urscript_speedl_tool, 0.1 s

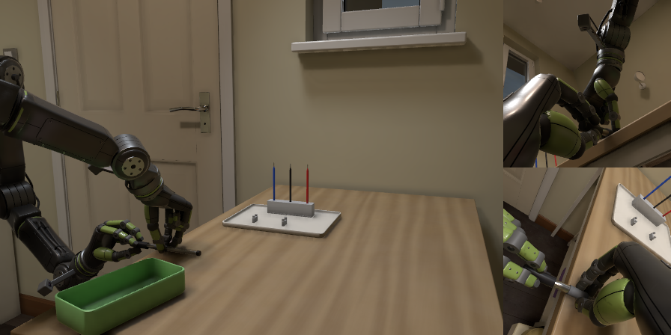R -180 302 859, -1 100 1, 50 0 87, 6, tips 14 34 124, 22 55 125, 4 55 124, -11 43 56, -22 42 51. L -250 311 883, 93 -1 -37, 0 100 -1, 4, tips 15 -35 124, 23 -51 124, 6 -57 125, -10 -43 56, -22 -42 51. Base. Camera 317, 0 17 99, 100 2 0

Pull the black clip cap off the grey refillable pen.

speedl(in_tool([0.000, 0.000, 0.000, 0.00, 0.00, 0.00]), a=5) # right
rq_move(255) # right
set_thumb([0.000, 0.000, 0.000]) # right
set_index([0.000, 0.000, 0.000]) # right
set_middle([0.000, 0.000, 0.000]) # right
set_ring([0.000, 0.000, 0.000]) # right
set_little([0.000, 0.000, 0.000]) # right
speedl(in_tool([-0.002, 0.000, -0.011, 0.00, 0.00, 0.00]), a=5) # left
rq_move(255) # left
set_thumb([0.000, 0.000, 0.000]) # left
set_index([0.004, -0.011, 0.000]) # left
set_middle([0.000, 0.000, 0.000]) # left
set_ring([0.000, 0.000, 0.000]) # left
set_little([0.000, 0.000, 0.000]) # left
set_base([0.000, 0.000, 0.00])
